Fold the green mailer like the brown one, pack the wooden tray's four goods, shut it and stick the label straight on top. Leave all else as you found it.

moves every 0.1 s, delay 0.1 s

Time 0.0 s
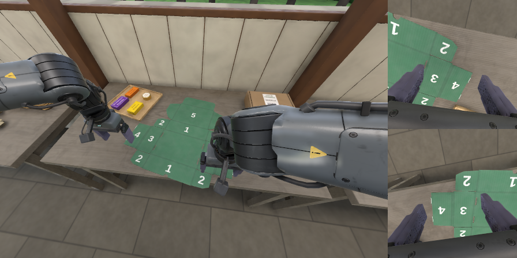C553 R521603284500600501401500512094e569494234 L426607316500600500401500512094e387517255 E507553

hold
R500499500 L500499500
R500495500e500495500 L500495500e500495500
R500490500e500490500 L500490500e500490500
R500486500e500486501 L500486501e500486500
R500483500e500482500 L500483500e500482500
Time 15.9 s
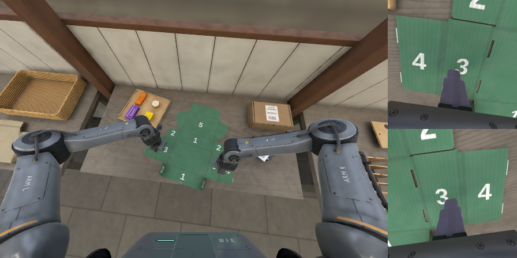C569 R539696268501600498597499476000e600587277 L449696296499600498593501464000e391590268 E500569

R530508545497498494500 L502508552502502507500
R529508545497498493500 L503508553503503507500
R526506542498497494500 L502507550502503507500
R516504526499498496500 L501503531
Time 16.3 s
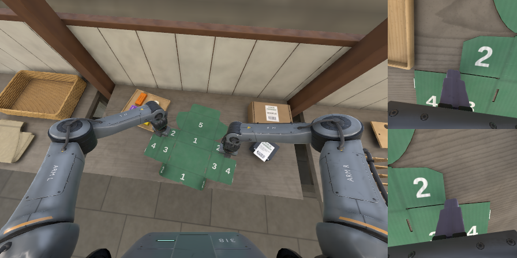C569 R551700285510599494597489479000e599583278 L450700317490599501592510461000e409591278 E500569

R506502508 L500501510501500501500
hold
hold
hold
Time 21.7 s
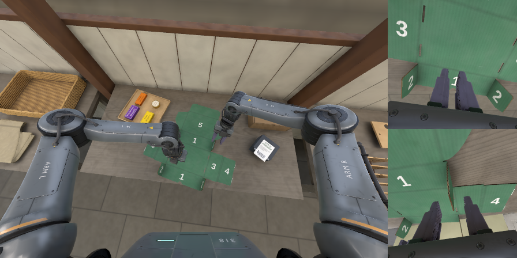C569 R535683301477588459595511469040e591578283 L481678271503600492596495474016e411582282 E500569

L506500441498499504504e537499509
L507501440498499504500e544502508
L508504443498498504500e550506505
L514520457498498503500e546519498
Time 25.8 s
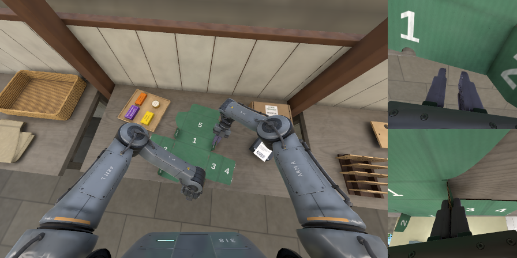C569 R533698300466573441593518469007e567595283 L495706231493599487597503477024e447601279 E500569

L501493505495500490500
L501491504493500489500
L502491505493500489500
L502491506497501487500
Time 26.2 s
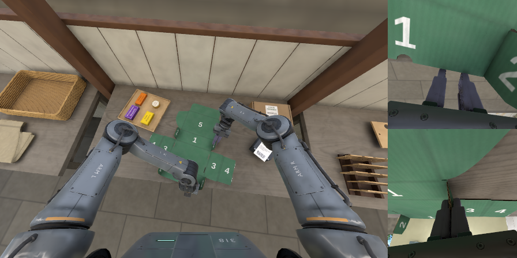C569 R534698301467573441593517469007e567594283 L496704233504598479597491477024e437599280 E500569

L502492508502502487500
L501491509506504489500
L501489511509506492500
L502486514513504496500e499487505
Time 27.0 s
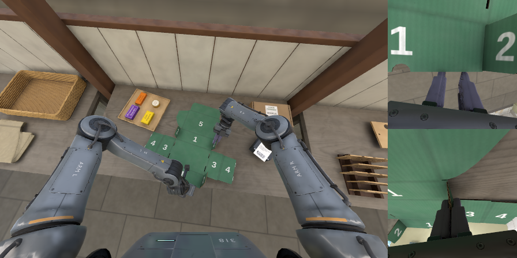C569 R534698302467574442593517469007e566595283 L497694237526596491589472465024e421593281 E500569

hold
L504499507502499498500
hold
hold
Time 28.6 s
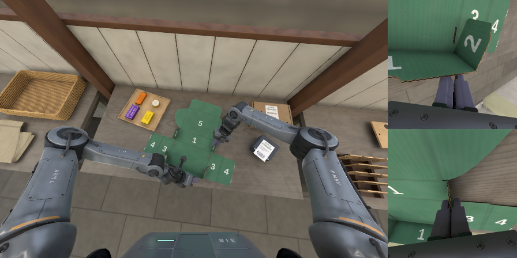C569 R533696298470588464594522476007e595599274 L503691247554584489578446469008e401595273 E500569

R499500498501500500500e501516490 L501500502500500499492
R499498496508499499500e515507487 L505500507499500494500
R499497493515498498500e527501484 L508500511497500490500
R498496490518499496500 L506501509498501493500
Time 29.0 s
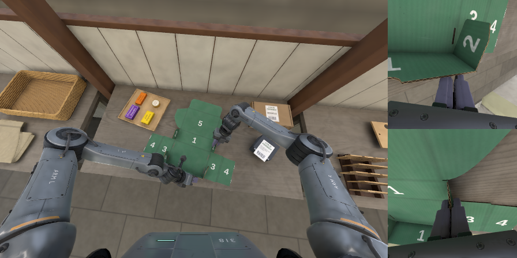C569 R533695298470589466594522476007e597604270 L503691247555583489577444469008e400595272 E500569

R496496490518499495500
R496496490517499495500
R496497489517500495500
R496498489517500494500
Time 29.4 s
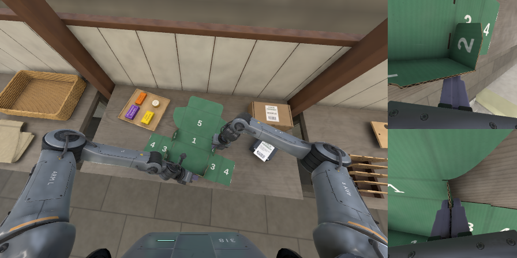C569 R532693295477597491596521483007e608604263 L505691250561578486572438470000e399596271 E500569

R496498489517499494500
R496499489517499494500
R496501489517499494500
R496502489517501493500
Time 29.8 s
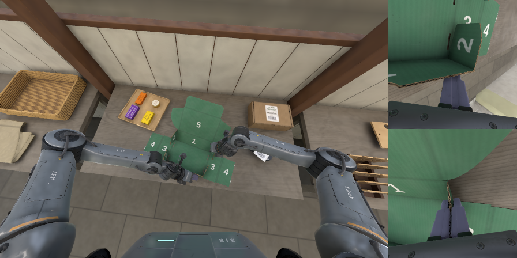C569 R531692291485597517598517488007e611606259 L505691250561578486572438470000e399596271 E500569

R496503489516503492500
R495504489516505491500
R494505489516508491500
R493506490515509491500
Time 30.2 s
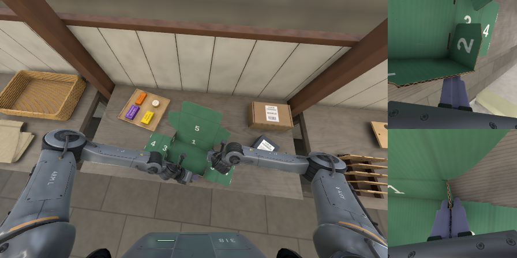C569 R530692287499589546599508487007e608611257 L505691250561578486572438470000e399596271 E500569

R494506490515509492500
R494507490516508493500
R496506492516506494500
R497504494511503496500
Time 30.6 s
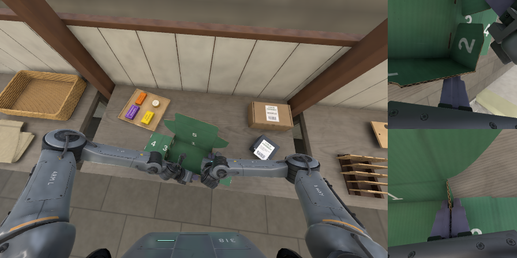C569 R527693284515576563597501476007e596620258 L505691250561578486572438470000e399596271 E500569

R499502497505501498500
hold
hold
L479499495501499502500e478500486
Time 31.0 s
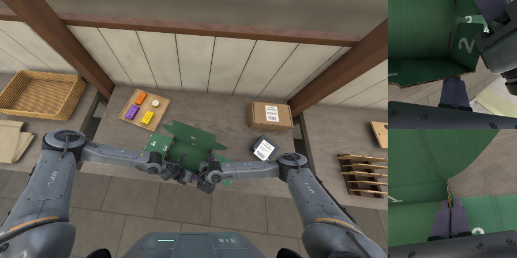C569 R526694282521567571596500472007e591621259 L505691250561578486572438470000e399596271 E500569

L456499491502499505500e462494477
L444500499503499509500e459488474
L444499515504499511500e465482478
L442499521504500513500
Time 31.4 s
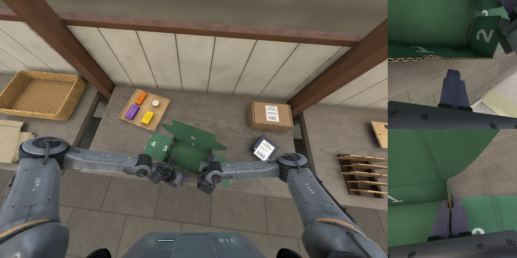C569 R526693282521567571596500472007e591621259 L492691248557581488576442469000e386593263 E500569

L443499522504500513500
L443499523504500513500
L442499522504500513500e478485479
L442499523505500513500e479486478
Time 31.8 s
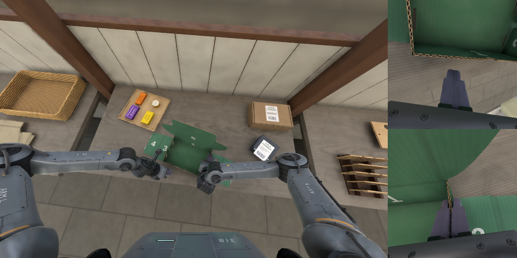C569 R526694282521567571596500472007e591621258 L464691258539592495586462466000e375583256 E500569

L444499524504500513500e485485485
L450500533504501513500e496485499
L458503541503502514500e507490513
L468505549502503514500
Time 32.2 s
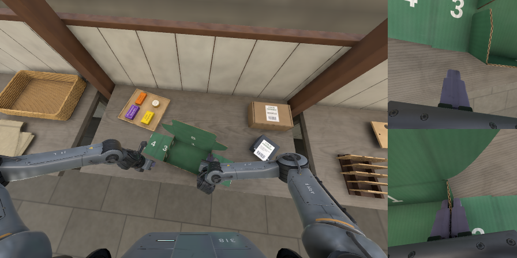C569 R526693282521567571596500472007e591621258 L440690270521598501591481464000e369577249 E500569

L477506554501503514500
L480506556500503514500
L480508555500503514500
L483517548501503512500
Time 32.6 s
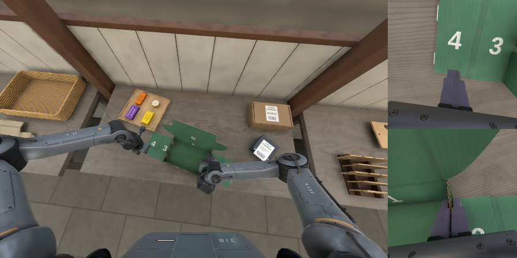C569 R526694282521567571596500472007e591621258 L427693293500600502592501460000e378576262 E500569

L487525537501503509500e534512525
L493518519500502505500
L498506505
hold
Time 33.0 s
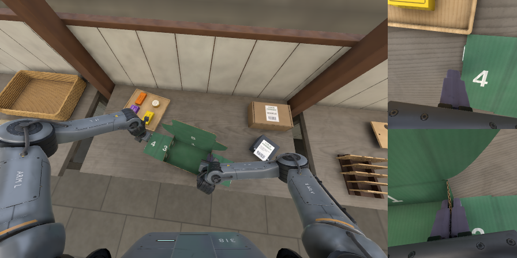C569 R526693282521567571596500472007e591621258 L421700310487599502589513456000e391579272 E500569

L500501499
L500503500
L500512501
L501521501
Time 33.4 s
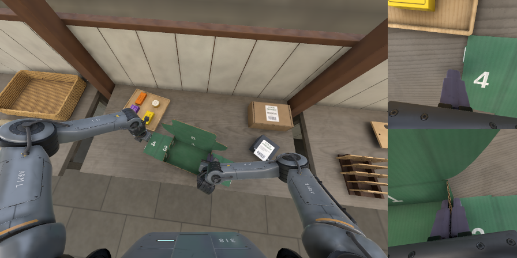C569 R526693282521567571596500472007e591621258 L421701310486599503589513456000e392580272 E500569

L505516498
L509504496502501500500
R500503498503500499500 L511499496508502498500
L509494496514503496500
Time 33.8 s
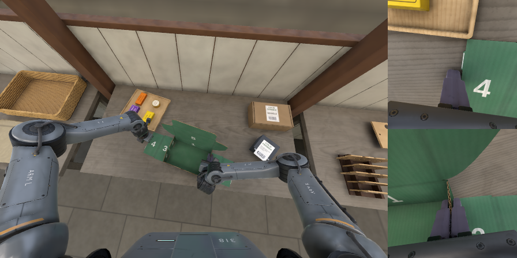C569 R526693282521567571596500472007e592621258 L422705310486599504589515456000e394583272 E500569

L505490496517503495500
L506489496517503494500e467499472
L508489496516502492500e467502468
L508489496513500489500
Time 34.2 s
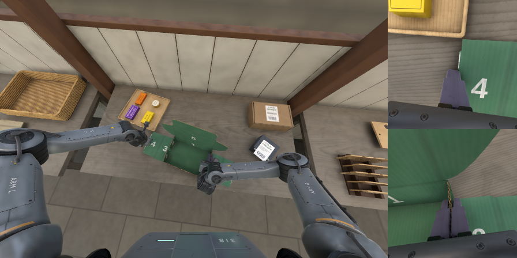C569 R527693282521567572596501472007e592621258 L424702309491596528588521457000e382582264 E500569

L509488494508495487500
L509486492503491485520
L511484492499491484500
L513482492496493483540
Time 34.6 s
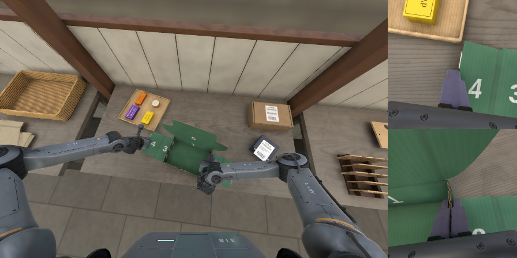C569 R527693282521567572596501472007e591621259 L425698309502591541593514465000e373581253 E500569

L516480492494496482540
L517478492494499481540
L521476491495502481540
L525475490495504482540
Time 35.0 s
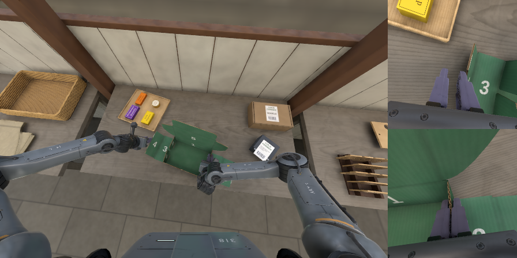C569 R526693282521567572596500472007e591621259 L431688305524590535595485474025e367577246 E500569

L529479489495505483540
L533485488495505485536
L534493487497504492500e505501509
L535500487
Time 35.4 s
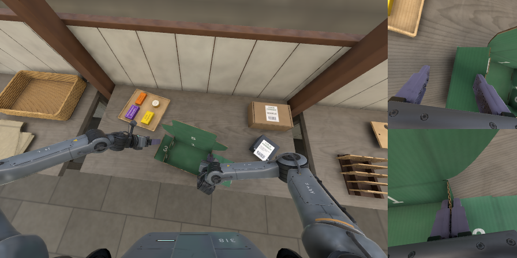C569 R526693282521567572596500472007e591621259 L444679301548584526587460470083e365576242 E500569

L534507487501501502500
L532514487502501505490
L531521487503501507500
L530525488503500509472
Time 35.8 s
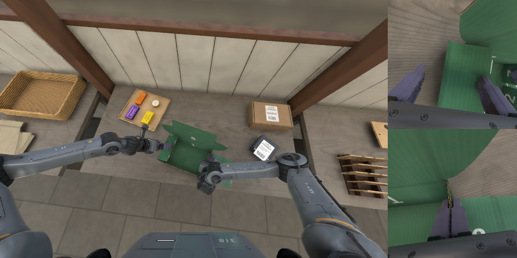C569 R526693282521567572596500472007e591621259 L459682296547584526586461468090e370580250 E500569

L524522490504500512500
L515518494505500515460e530513527
L505521498506500516471e530512524
L498524500506500516478
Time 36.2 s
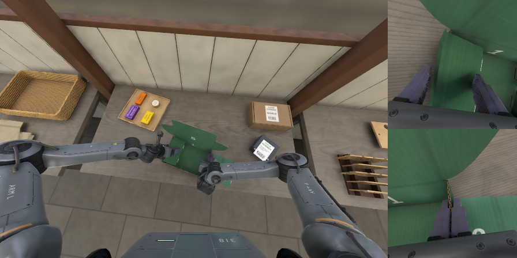C569 R526693282521567572596500472007e591621259 L469691292532589531592479466064e382587261 E500569

L496523499504500512500
L498521499502500507490
L496515500501500504490
L496507500500500501472
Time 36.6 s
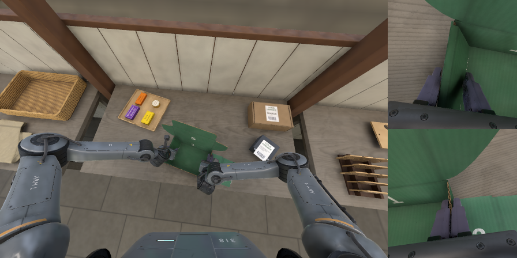C569 R526693282521567572596500472007e591621259 L467699293514591538594500465035e391593267 E500569

L492502501
L490500502
L490500502500500501500
hold
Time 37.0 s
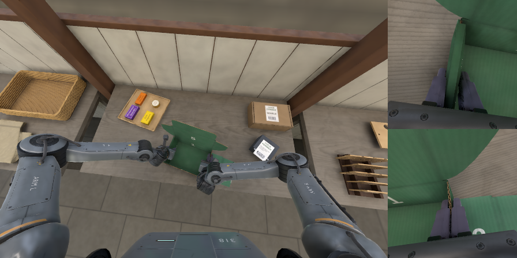C569 R526693282521567572596500472007e591621259 L465700294516591538594498465021e389592266 E500569

hold
L496501500500500502492
L496501500500500502492
L497500500
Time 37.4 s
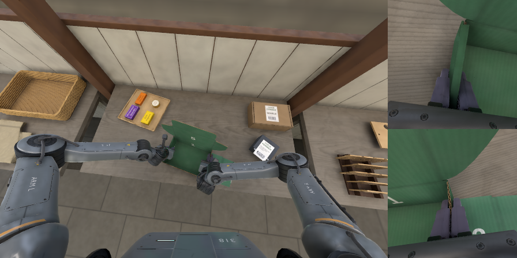C569 R526693282521567572596500472007e591621258 L465700294515591538594499466015e389592265 E500569

L497497500
L497494500
L497495501500501500500
hold
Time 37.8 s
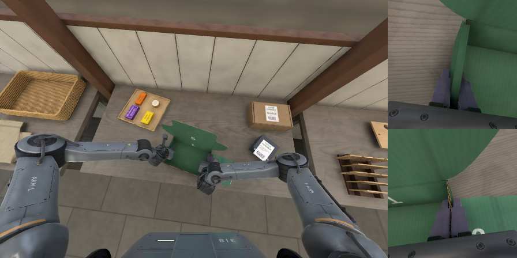C569 R526693282521567572596500472007e591621259 L464699294513591538594501466013e389592266 E500569

L499498501
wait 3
L499507501500501498507
L499515501
L499516499500500500500
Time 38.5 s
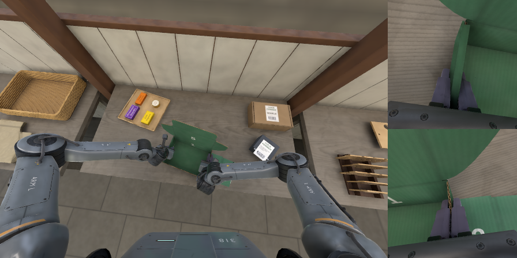C569 R526693282521567572596500472007e591621259 L464700294514591538594500465013e389592266 E500569

L499519499499500500507
L499518499
L499518500
L500518501
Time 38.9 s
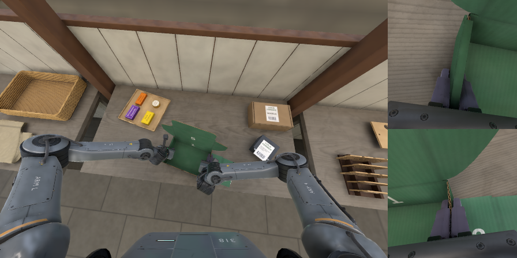C569 R526694282521567572596500472007e591621259 L464703294513593535594500466014e391594266 E500569

L500518502
hold
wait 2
L500517502
L500507502
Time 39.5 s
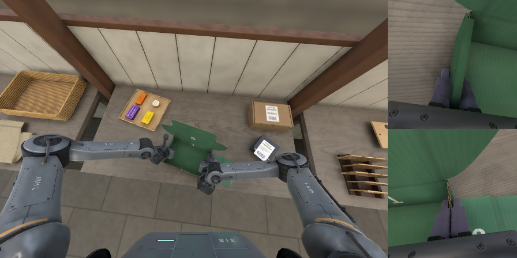C569 R526693282521567572596500472007e591621259 L464703293513593534594499466014e391594266 E500569

L500498502e496497499
L500496502
hold
hold
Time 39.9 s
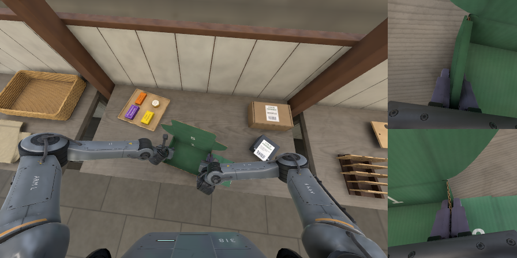C569 R526693282521567572596500472007e591621258 L464702294513592536594500466014e390592266 E500569

hold
L499506498502500500500
L498512496
L498516495
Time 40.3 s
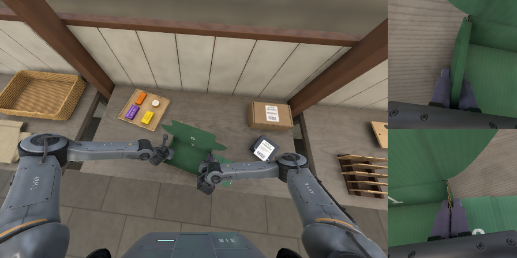C569 R526693282521567572596500472007e591621258 L464702294513592537594500466014e390592266 E500569

L498519496
L499519497
L499519497
hold
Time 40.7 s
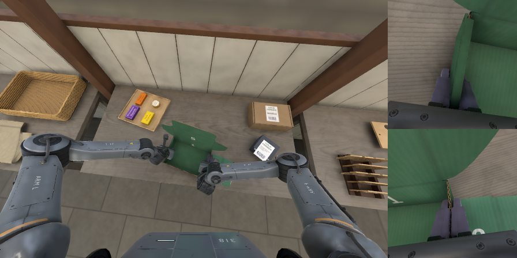C569 R526693282521567572596500472007e591621259 L464703293513593534594500466014e391593267 E500569

L498520497
hold
L498520497
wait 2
L498508497
L498498497
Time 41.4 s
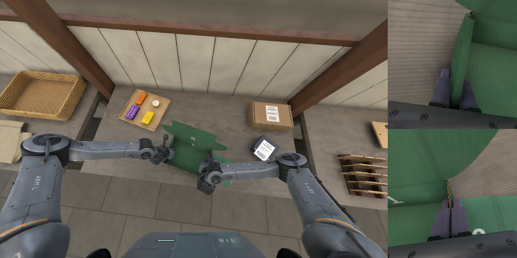C569 R526693282521567572596500472007e591621258 L464703293513593534594499466014e391593266 E500569

L499497498
hold
hold
L500500498502500499500
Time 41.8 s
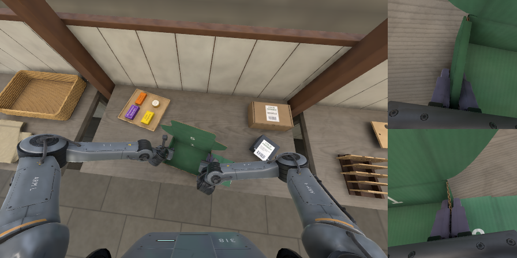C569 R526693282520566572596500473007e591621259 L463702293513592537594500466014e390593266 E500569

hold
R503504501 L501501501
R507504513 L505501512
R512504526 L510500526
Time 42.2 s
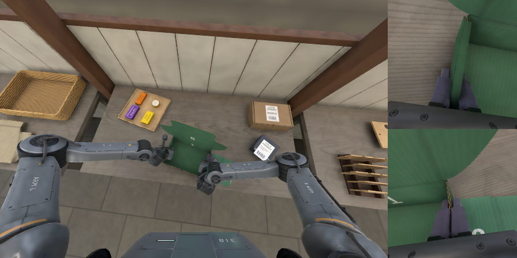C569 R526693282520567572596500473007e591621259 L464702294513592537594500466014e390593266 E500569

R515504536 L513500535
R514504533 L512500531
R509504520 L507500518
R505504508
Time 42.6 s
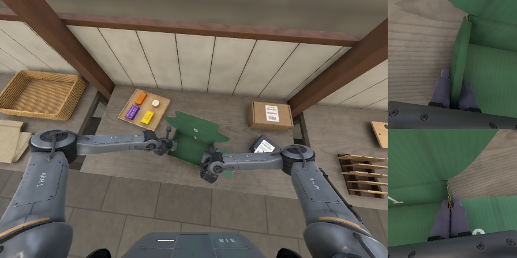C569 R530693295520567572596500473007e592614265 L468702306513592537594500466014e396593270 E500569

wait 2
L500501500
hold
L499501500
R500504501502500499500 L498501499 B500500498
R499504501 L496501498501499500500 B501499496
R497504501502499499500 L494501496 B502499494
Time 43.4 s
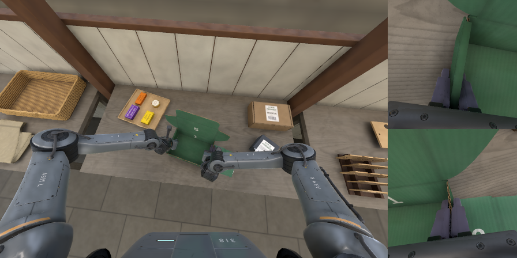C569 R531693296520567572596500473007e592613266 L468702307513592537594500466014e396593270 E500569

R496504500502499499500 L493501495501498500500 B502499492
R494504500502499499500 L491501494501498500500 B503499490
R492504500502498499500 L490501493501498500500e492498495 B504499488
R491504500502498499500 L488501492501497500500e491497495 B504499486
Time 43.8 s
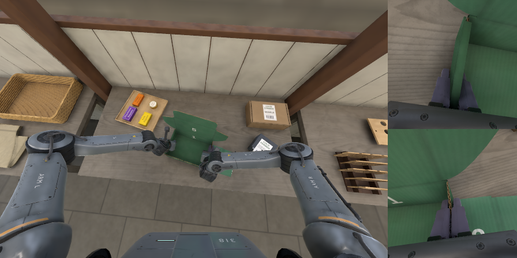C569 R528693295519567572597500475007e591614266 L466702305512592537595500468014e394593269 E500569

R490504499502498500500 L487501491501497499500e489497493 B504499485
R489504499502497500500 L486501490501497500500 B505498483
R487504498502497499500 L484501489501497500500 B505498482
R487504498502497499500 L484501488501496500500 B506498481
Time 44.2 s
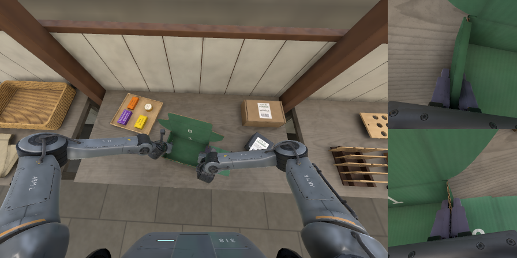C569 R523693295515566573598500479007e587613268 L460702302511592538596500473014e390592267 E500569

R486504497502497500500 L483501487501496500500 B506498480
R485504497502497500500 L483501486501496500500 B506498478
R485504497502496499500 L482501486501496500500 B506498477
R484504496502496499500 L482501485501496500500 B507498477
